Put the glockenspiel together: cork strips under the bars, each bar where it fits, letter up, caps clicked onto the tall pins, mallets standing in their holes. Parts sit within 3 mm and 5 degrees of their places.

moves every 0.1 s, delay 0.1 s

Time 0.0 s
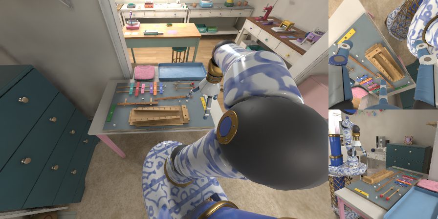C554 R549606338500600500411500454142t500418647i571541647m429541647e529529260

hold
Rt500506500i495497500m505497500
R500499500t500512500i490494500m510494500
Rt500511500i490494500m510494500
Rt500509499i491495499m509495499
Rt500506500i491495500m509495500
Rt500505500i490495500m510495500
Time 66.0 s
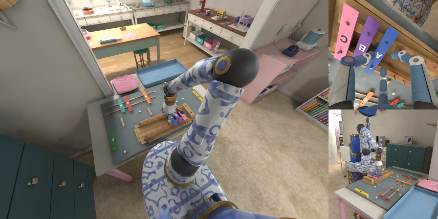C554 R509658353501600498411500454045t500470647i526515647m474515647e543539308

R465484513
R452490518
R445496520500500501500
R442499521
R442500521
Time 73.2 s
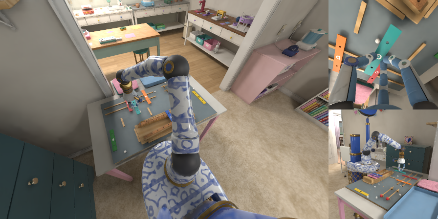C554 R451654370499600501410500456010t500475647i506504646m495504646e515554334

R558500475t500518492i482489487m519488486
R559500474i481488486m520487485
R559500474t500519491i480488485m521487484
R558500474t500520491i479487484m522486483
R555501476498499499500t500521490i478487483m522486482
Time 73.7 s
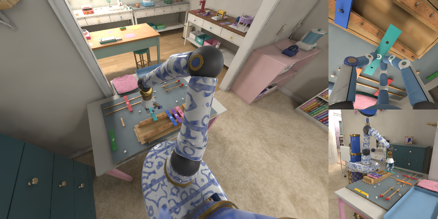C554 R481655357499600501410500456009t500475647i506504646m495504646e532541317

R550502478t500522490i477486482m523485481
R540503482t500523489i477486481m524485480
R528502487i476485480m525484479
R517501493t500524488i475485479m526484478
Rt500525488i474484478m526483477
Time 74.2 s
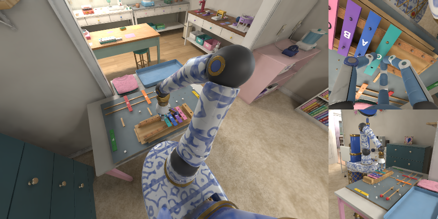C554 R500656349500600500411499455009t500475647i506504646m496504646e538536305

Rt500526487i473484477m527483476
R500500500t500527486i473483475m528482474
Ri472483474m529482473
R500502500501500500500t500528485i471482474m529481472
R499506500t500529484i470482472m530481471
R499508500502500501500
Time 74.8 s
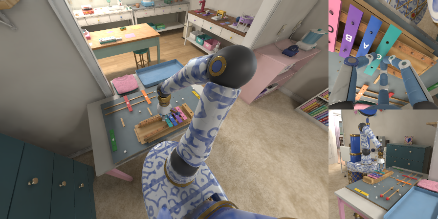C554 R500656349500600500411500455009t500475647i506504646m496504646e538536305

R500508500
R500508500
R500509500
R500507500
hold
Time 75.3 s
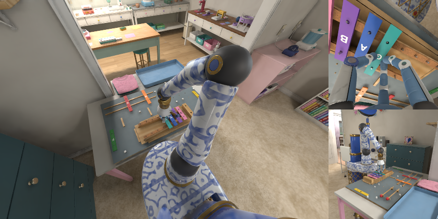C554 R500661349499600501411500455009t500476647i506504646m496504646e538538309

hold
Rt500528485i471482473
R500501500t500521490i481487483m520487482
Rt500507497i502500496m497499496
Rt500496500i518509501m481509500
Rt500494500i520510502m479510501
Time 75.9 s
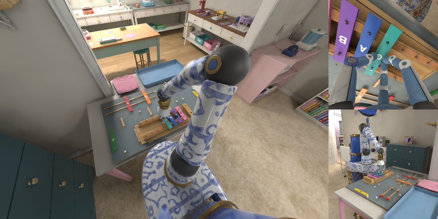C554 R500662349499600502411500455011t500476646i507505644m494505645e537538309

Rt500492501m481509503
Rt500493501m491505501
Rt500494501
Rt500498500i501500500
Rt500501500
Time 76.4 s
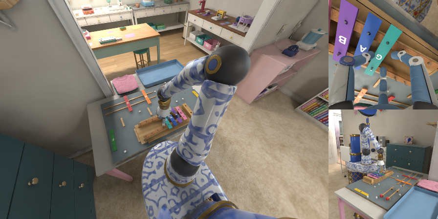C554 R500662349499600502411500455045t500468647i526515647m475515647e537538309

R500499500t500503500
hold
hold
hold
R499492500t500499500i501501500m499501500e503498494
R495484498
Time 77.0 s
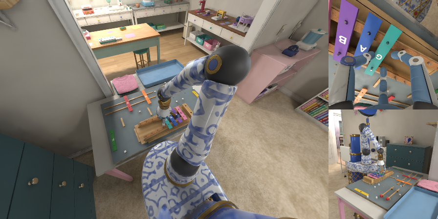C554 R500660349499600502411500455044t500470647i526515647m474515647e538537308

R481481493
R464483487
R450489482499501500500
R444495479
R441499479499501500500
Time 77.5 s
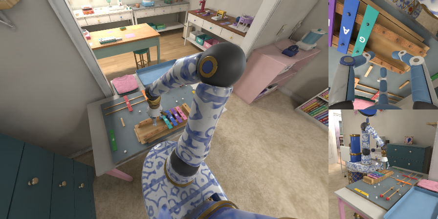C554 R480653342500600501410500456046t500469647i527516647m473516647e528535305

R440500479499501500500
R440501478499501500500e470510522
R440501478500502501500e468512521
R440500478
R440500478499501501500
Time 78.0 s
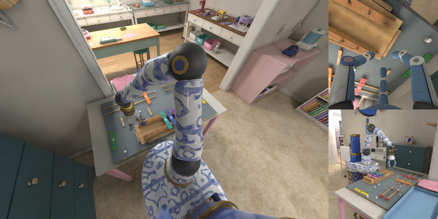C554 R452653331500600501409501458046t500469647i527516647m473516647e515539314

R441503478499501501500
R442506479
R448511481500501501500
R455516483
R468517489
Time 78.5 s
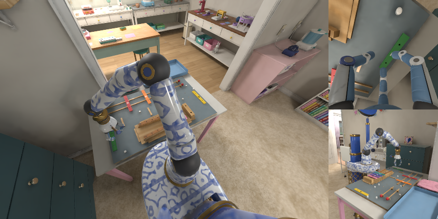C554 R421658319501600500409501460046t500469647i527516647m473516647e488551321

R481513493
R492507498
hold
R500500500
hold
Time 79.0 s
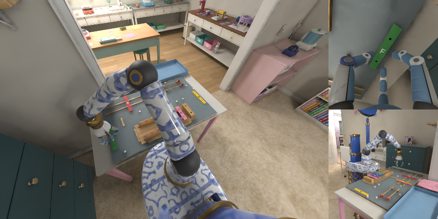C554 R415661318500600500409500460046t500469647i527516647m473516647e483554321

R500501500
R500505500500501500500
R500510499
R500517498e494509506
R500520498
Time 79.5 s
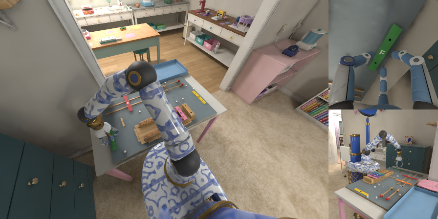C554 R415666317500600500408500460046t500469647i527516647m473516647e481556322

R500517498
R500512499
R500506500
R500502500
hold
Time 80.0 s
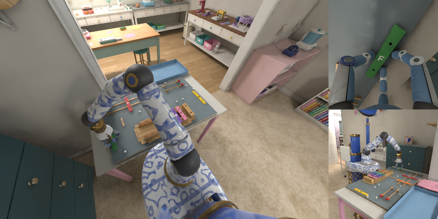C554 R415671317500600500408500460046t500469647i527515647m473516647e479559323

hold
Rt500506500i495497500m504497500
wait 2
Rt500506500i494497500m504498500
Rt500506499m504498500
Rt500501499i494497499m504498500
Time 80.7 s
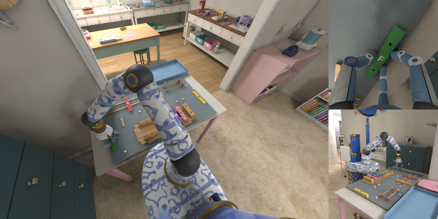C554 R415671317500600500408500460035t500477647i525514648m479513647e479558324

Ri493496499m504497500
Rt500499500i493496499m505497500
Rm505496499
Ri494497499m505496499
Ri495496500m505496500
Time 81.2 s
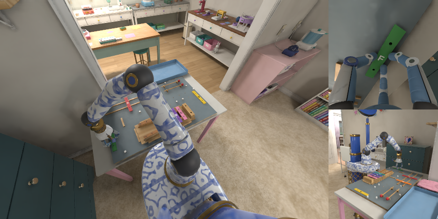C554 R415671317500600500408500460029t500475647i519511647m483511647e479558323

Ri495496500m505496500
Ri495496499m505496499
Ri494496499m506495499
Ri494496499m506495499
Rt500501499i494496499m506495499
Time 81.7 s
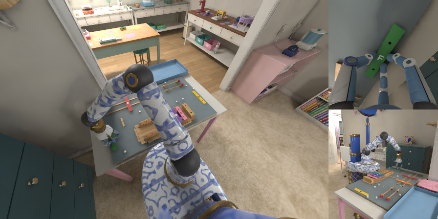C554 R415671317500600500408500460023t500474647i513509648m486510648e479558323

Ri494495499m507495498
Ri494495499m507494498
Rt500501500i495495499m507495499
Ri494495499m505495499
Rm506495499
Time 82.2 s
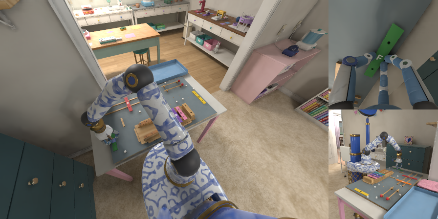C554 R415671317500600500408500460017t500473647i508507648m491507648e479558323

Rt500508497i491493494m508493494
hold
Rt500509497i492493494m508493494
R501501501t500507499i491493495m509493495
R501500501t500508498i490492494m510493494
R501496501i489492493m511492493
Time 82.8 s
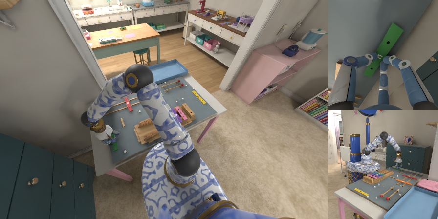C554 R415670317500600500408500460011t500476646i506505647m494505647e479558323

R501489500t500509496i488491492m512491492
R502480500500502500500t500511496m513491492
R504473501500504500500t500512495i486491491m514491491
R511472505500512500500t500513495i485491490m515491490
R523475509500525500500t500514494i484490489m516490489
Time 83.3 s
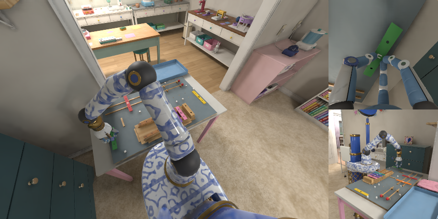C554 R416663317500600500407500463010t500475647i506504647m494504647e483554321

R532481512499535500500t500515494i483489488m517490488
R537489513499539499500t500516493i483489487m518489487
R538495514500541499500i482489486m518489486
R539498514500542499500t500518492i481488485m519488485
R539499514500542499500i480488485m520488485
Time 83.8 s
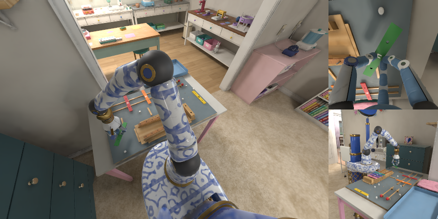C554 R434655324500600500404500529009t500475647i505504646m495504646e498540311

R539500515500542499500t500519491i479487484m521487484e519488486
R538499515500542500500t500520491i478487483m522487483
R539499515500541500500t500521490i477486482m523486482
R539499514500541499500t500522490i476486481m524486481
R538500513499542499500t500523489i475485480m524485480
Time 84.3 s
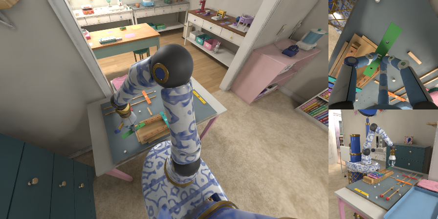C554 R454654331499600500451499587009t500475647i505504646m495504646e506534302

R538500514500542499500i475485478m525485478
R538500514500541499500t500524488i474484478m526484478
R539500514500541499500t500525487i473484476m527484476
R539500514500542499500t500526486i472483475m528483475
R538500514500542499500t500527486i472483474
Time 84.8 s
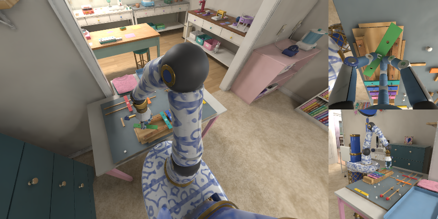C554 R475655339500600500526500597009t500475647i505504646m495504646e512532297

R538500514500541499500i471482473m529482473
R537501514500539499500t500528485i470481472m530482472
R533502512501535499500i469481471m531481471
R527502509501529499500
R518501506500520499500
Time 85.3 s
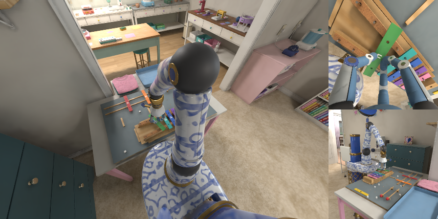C554 R493655345500600500582500557009t500475647i505504646m495504646e515531296

R510501504500511500500
hold
hold
hold
R500499500500500499500
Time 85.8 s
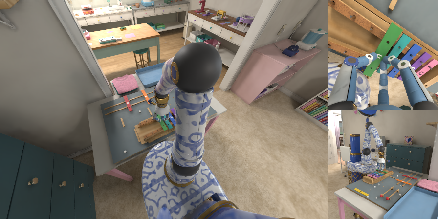C554 R497656347500600500589500545009t500475647i505504646m495504646e515531297

R500500500
R500504500501499500500
R499507500
R499508500
R500508500
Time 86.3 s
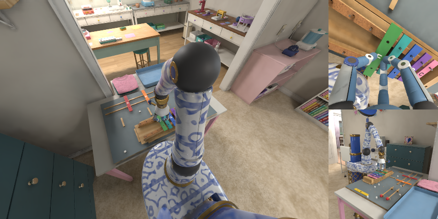C554 R497657347500600500589499546009t500475647i505504646m495504646e515532298

R500508500
R500508500
hold
hold
R500500500
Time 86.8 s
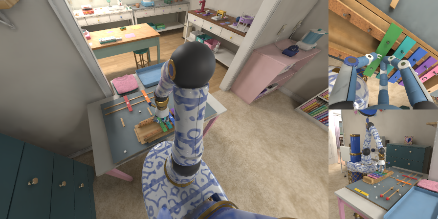C554 R497661347500600500589500546009t500476647i505504646m495504646e514533301

hold
Ri470481471m530481471
Rt500522489i480487481m520487481
R500501500t500508496i501499495m499499495
Rt500499499i517508500m484508500
Rt500497500i518509501m482509501
Rt500496501i517508503m483508503
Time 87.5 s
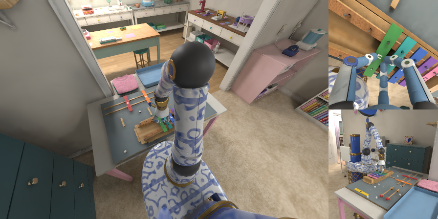C554 R497661347500600500589500546024t500476646i516509645m485509645e514533302

Rt500496501i508504501m492504501
Ri504503501m496503501
Rt500497501i503503501m497503501
hold
R500500500
Rm497503502
Rt500501500i503503501
R501500501m498503502
Ri502503501
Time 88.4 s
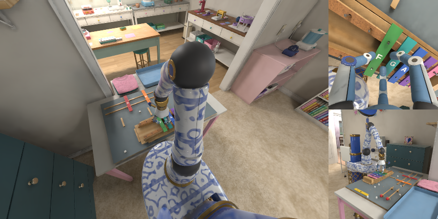C554 R497661347500600501589499546038t500472647i524513646m476512647e514533302

R501499501t500498500i505505502m495506501
R502493501t500497500i506506502m494507501
R505485504i506507501m493507500
R516482513i502502500m497502500
R529484524i499498499m501498499
R540490533i498497499e516504513
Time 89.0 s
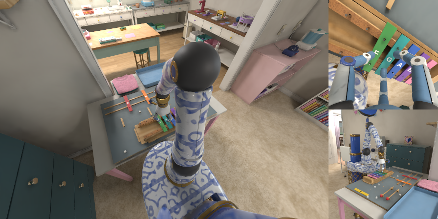C554 R501655351500600501589500546051t500469647i529518648m470518647e517532299

R545496538e518507521
R549499541500500500500
R549500541m501499500
R548500540
R548500540
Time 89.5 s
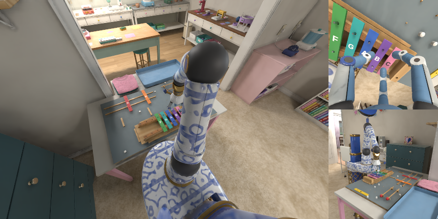C554 R523653369499600500589501546047t500469647i527516647m472516647e525536309

R549500540
R549500541
R548500541
R548501541
R549503541
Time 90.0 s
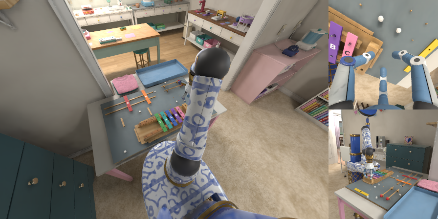C554 R548653390500600499589501546046t500469647i527516647m473515647e535546323

R548506540
R542512536e525539526
R535517530
R525517521
R515513514
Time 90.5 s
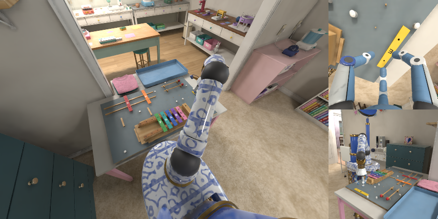C554 R573658410500600499589501546046t500469647i527516647m473515647e549568339

R506507507
hold
hold
hold
hold
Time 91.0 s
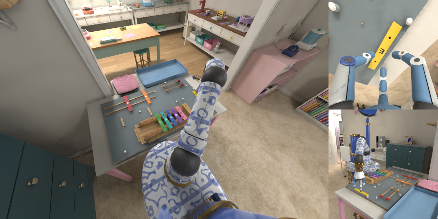C554 R576661412500600500589500546046t500469647i527516647m473515647e550571340

R500505501
R499511501
R499518502
R499521501
R500518501
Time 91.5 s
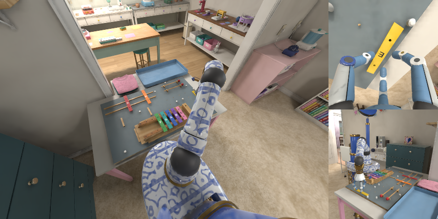C554 R575668413500600500589500546046t500469647i527516647m473515647e550574342

R500512500
hold
R500502500
hold
hold
Rt500506500i496498500m504498500
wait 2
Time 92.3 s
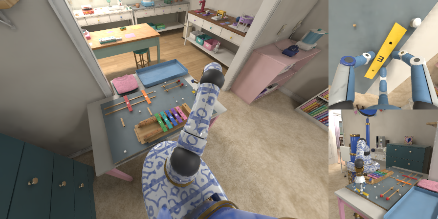C554 R575670413500600500589500546042t500471647i525514647m475514647e550575343

R501502500500500500500t500507499i496497500m505497500
Rt500507499i496498500
Rt500507499i496498500m504497500
Rt500501500i495498500m505498500
Ri495497500
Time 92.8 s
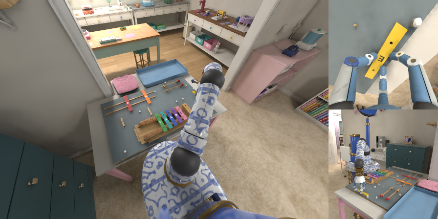C554 R575670413500600500589500546033t500476647i521512647m478512647e550575343

Ri496497500m506497500
Ri495497499
Ri495496499m506497499
Ri495496500m507497499
hold
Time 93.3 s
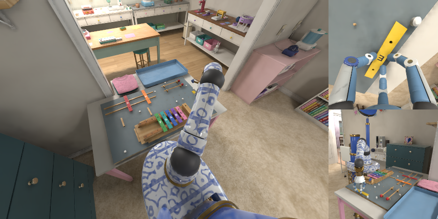C554 R576670413501600500589499546028t500474647i515510647m481511648e550575343

Ri500499500m507497499
Rm506496499
Rm506496499
Rm506495499
Rm506495499
Rm507495498
Rm507494498
Rm507494498
Rm507494498
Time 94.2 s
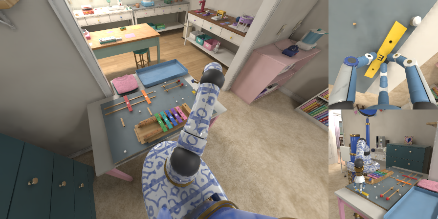C554 R576670413501600500589499546024t500474647i515509647m487509649e550575343

Rm507494498
Rm508494498
hold
Rm508494497
Rt500508497i492495496m511492493
Rt500510496i490494495m513491492
Rt500510496i490494495m512491492
Ri492494496m509490494
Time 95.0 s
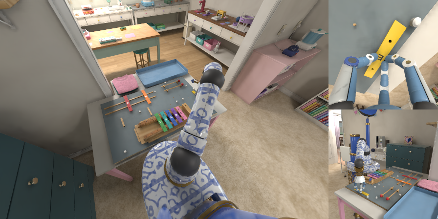C554 R576670413500600500589500546012t500478646i509508645m496508646e550575343

R499501501t500508497i493494495m509490493
R499500501t500509497i492493495m509489493
R499496500t500510496i491493494m510489492
R500489500t500511496i490492494m511489492
R499480499500499500500t500513495i490492494m512489491
R497472497500497500500t500514494i489492493m513488490
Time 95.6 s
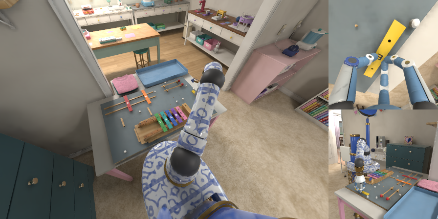C554 R575667413500600500589500546011t500477647i508506644m497506645e550573342

R488470490500488500500t500515493i488492492m514488489
R474473480500476500500t500516493i487491491m515488488
R463480472500466500500t500517492i486491490m515487487
R458489467499460500500t500518492i485490490m516487487
R455496465499458500500t500519491i484490488m517486485
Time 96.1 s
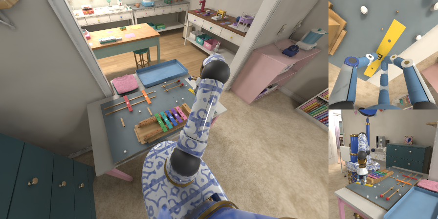C554 R564655404501600501565499576010t500477647i508506644m497505645e544556331

R454498464499457501500
R455499464499457501500t500520490i483489487m519485484e494477476
R455500465499457500500t500521490i482488487m520485483e494480478
R455500465499457500500t500522489i481488486m520484482
R454500465499457501500t500523489i480487485m521484481
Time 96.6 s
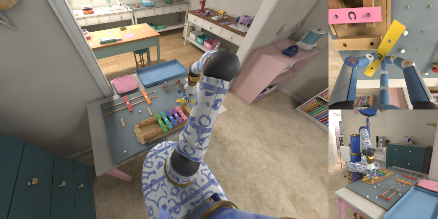C554 R543655387501600501501499600010t500477647i508506644m497505645e540545320

R455500465499457501500t500524488i479487484m522483480
R455500465499457500500i479486483m523483479
R455499465499457500500t500525487i478486482m524482478
R455499464498457501500t500526486i477486481m524482477
R455500465498457501500t500527485i476485480m525482475
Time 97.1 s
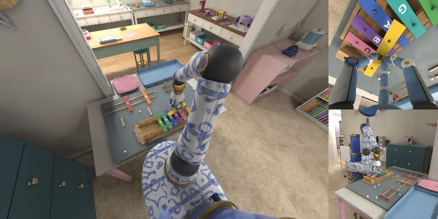C554 R517654367501600501425500566010t500477647i508506644m497505645e533537308

R456500465499458501500i476485479m526481475
R455500465499457501500t500528484i475484478m526481473
R455500465499457500500e492497493
R457501467499459500500
R461502470499463501500m526481474
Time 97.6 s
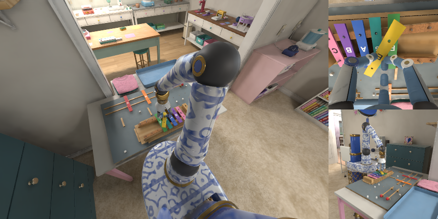C554 R493654349501600500400501494010t500477647i508506644m498506645e527534303

R469503476499471501500
R478503483499479501500
R487501490499488501500
R494500496
hold
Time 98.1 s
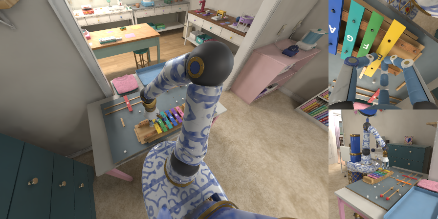C554 R481655339501600500411501455010t500477647i508506644m498506645e524534304

hold
hold
R502503501502500501500
R503506501505500502500
R502506500504500502500
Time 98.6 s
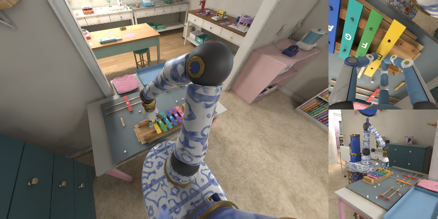C554 R481657339499600501411500455010t500477647i508506644m498506645e524534303

R500506499
R500507500
R500507500
R500507500
R500507500
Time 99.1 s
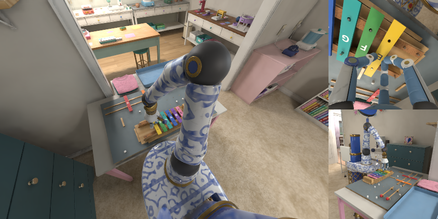C554 R482660340498600504410500455010t500477647i508506644m498506645e523535306

hold
hold
hold
R500501500t500525487i478486482m523483478
R500502500t500513493i493494493m506493491
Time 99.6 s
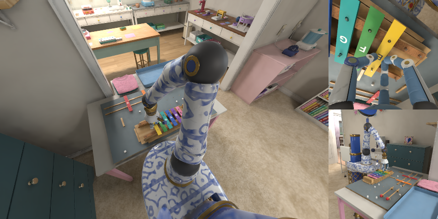C554 R482661340498600504410500455010t500477646i507506644m498506645e523535307

Rt500499499i511504501m485505500
Rt500493500i518508503m478509502
Rt500492501i518508504m478509503
Rt500491502m486506503
Rt500492502m494502501
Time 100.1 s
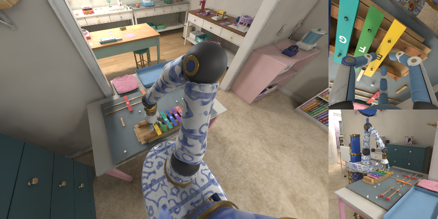C554 R481662340498600504411500455037t500474645i523513646m478514646e523535307

Rt500493502i501501500
Rt500498501
Rt500502500
R500499500t500504499
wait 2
Rt500501500
